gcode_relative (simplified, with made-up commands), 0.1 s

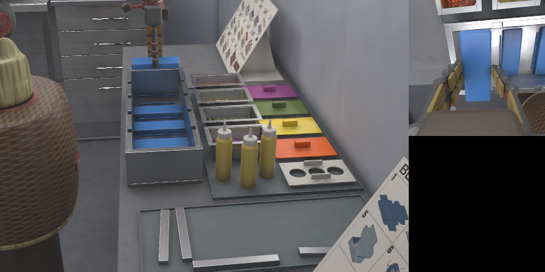R 407 409 163, 1 5 -100, 1 -100 -5, 55. Base. Camera 424 -1225 749, 8 88 -47, 100 -8 1

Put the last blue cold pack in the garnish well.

G91 G1 X-0.2 Y-0.3 Z-3.8 A0.0 B0.0 C0.0 S49.6
